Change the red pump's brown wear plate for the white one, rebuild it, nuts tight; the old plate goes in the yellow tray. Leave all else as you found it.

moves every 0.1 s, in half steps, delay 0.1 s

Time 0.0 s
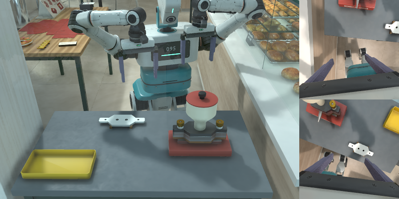C532 R481647532500600500402500479128e417594568 L548646571500600500402500478128e615592601

hold
R491510499500496500500 L501492493498496501500
R477526496497492499500 L506478483496488500500
R458544493495488498500 L510462472492480497500
R441560494495486498500 L513448462490472496500
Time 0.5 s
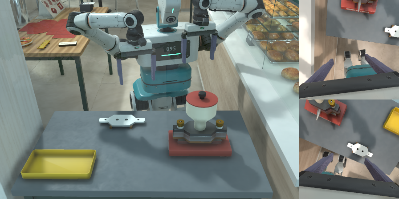C532 R478651531501600499403500475128e414595568 L549642569500600498404500473128e615591601

R428568499493488499500e428556525 L516442455490468496500
R425568507493492499500e426560535 L517440452489466494500
R425562513493498499500e426568541 L519450458486466493500
R424560516492502497500e430586541 L522468463485468491500
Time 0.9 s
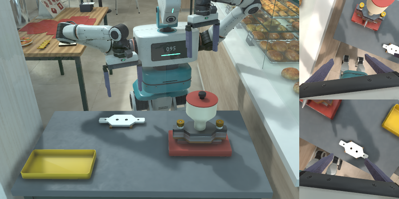C532 R462665532503600494405500467128e399607573 L552630559505599490413500450128e610587603

R431552517493504499500e439592540 L524494469485470489500
R441544515494506500500 L525518477484470487500
R457534511496504500500 L528538484483472485500e500492515
R473522507 L530546488483474485500e499492513
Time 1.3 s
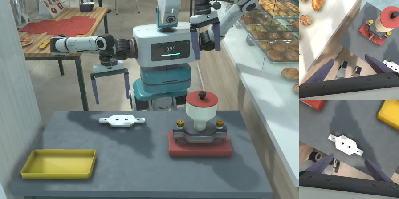C532 R448676535504599488405500470128e386626582 L557630553517597482427500431128e607584605

R486510503498500501500 L532546489485474484500e495492509
L534542488486472482500
L537524489486472482500
L541500490486474482500
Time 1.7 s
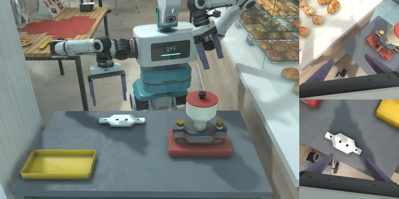C532 R446678536504599487405500470128e383631585 L565640551534591477443500418128e606582607

R500500500 L550478490487474479500
L553458492489474479500
L548452491492478480500
L542458492493480483500
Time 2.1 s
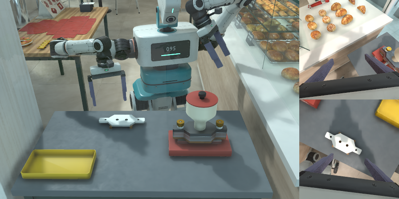C532 R446678536504599487404500470128e383631585 L577633548553582478462500408128e601579608

L532468494495484487500
L522480495498490490500e485492506
L510490498500496494500
L503496501
